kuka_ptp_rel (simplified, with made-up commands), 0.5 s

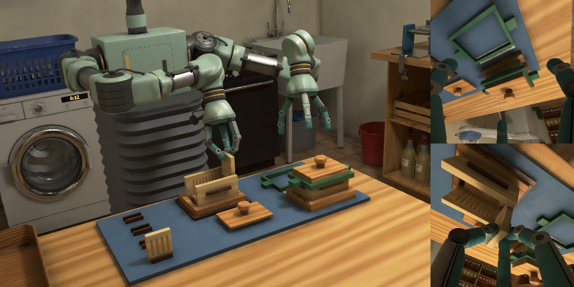R joints 88 1 -89 106 -154 122 151, 458 76 139, 37 -4 -93, 1 100 -3, 6, tips 0 -15 147, 5 7 143, -5 7 143. L joints 53 57 -32 117 -148 122 93, 498 316 176, 37 -17 -91, 4 98 -17, 140, tips 0 78 147, 67 -39 147, -68 -39 147. Torso joints 341. Base. Camera 1539 -467 622, -85 40 -35, 45 89 -8

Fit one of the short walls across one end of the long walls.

R: PTP_REL {A1 -3.95, A2 0.01, A3 -2.57, A4 -0.62, A5 -3.09, A6 -2.46, A7 1.56}
R: GRIP(14.8)
L: GRIP(139.7)
